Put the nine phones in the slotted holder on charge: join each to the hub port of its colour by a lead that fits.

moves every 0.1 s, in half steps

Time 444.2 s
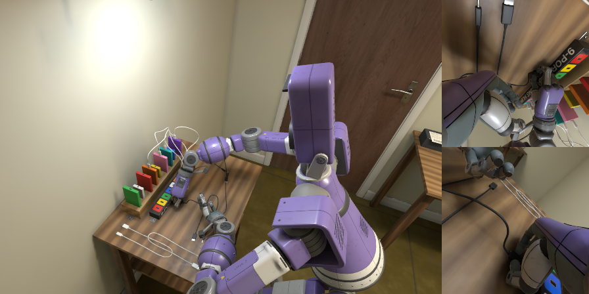C541 R474763446487599501468496405004t517533606i518560607m507543564r489542558e553694485 L499733432455472585497406467020t515471625i524436625m506436625r490460566e508696318

R531504491495500481500i503485492r500501498
R536492488495500481500m500501499
R527478492496500487500r500501499
R513466496500498492500t502512494i502487493
R508458498505496495500t501507496i501491495m500501499
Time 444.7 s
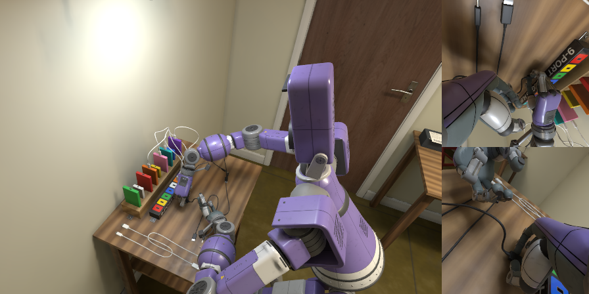C541 R481758444499600498469498405004t518533606i520559608m507545563r489543556e554692488 L499733432455472585497406467020t515471625i524436625m506436625r490460566e508696318

R510442493515490496500t501505497i500493496
R517426493526482495500t500506497i499492496e483436515
R523410492535476492500t501507496i501491495e476418509
R527406492539476491500t501509495i502489494m500500501e471416500
R523418492535480492500t501511494i502488493
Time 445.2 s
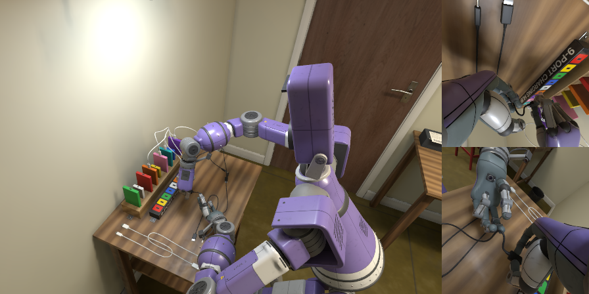C541 R486738444502597524485525404005t518533606i519559608m507546562r489543556e549676490 L499733432455472585497406467020t515471625i524436625m506436625r490460566e508696318

R517442493525484493500t501512493i502487492
R509468495t501511494
R504488499t500506496i501492495m500500499
Rt501505497i499493496
R500500500500500500500
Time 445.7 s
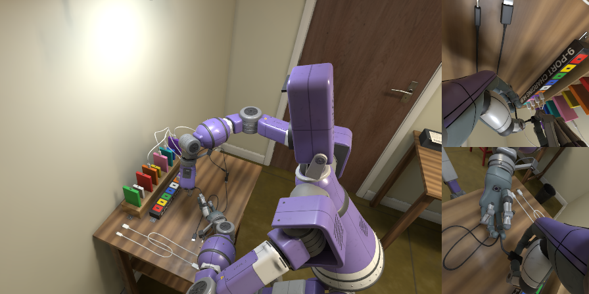C541 R488732443503595532491532406005t518533606i518560608m507546562r489543556e547669489 L499733432455472585497406467020t515471625i524436625m506436625r490460566e508696318

hold
hold
Lm500499500
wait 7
Lm501499501
Rt499505497m500500501
Lm500500501
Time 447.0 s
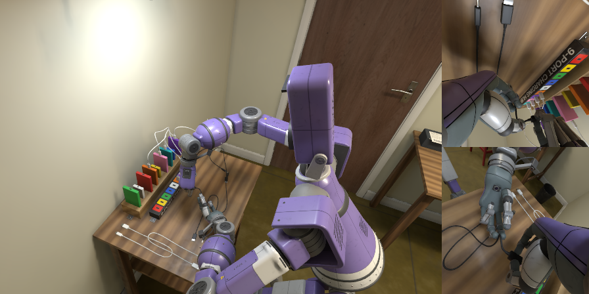C541 R488732443503595532491533406005t518533606i519560608m507545562r489543556e547669489 L499733432455472585497406467020t515471625i524436625m507435626r490460566e508696318

hold
Lm499500500
Lm500500499
hold
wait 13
L485498514504500501500
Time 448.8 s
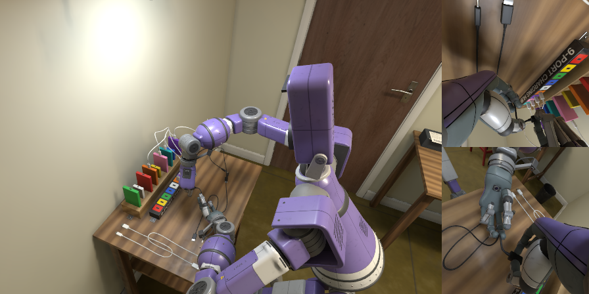C541 R488732443503595532491533406005t517533606i519560608m507546563r489543556e547669489 L499733432455472585497406467020t515471625i524436625m506436625r490460566e508696318

L470496527509502502500
L464494535510502499500
L467492532506500500500
L473490530
R500500500 L478490527t500496500i500502500m500502501
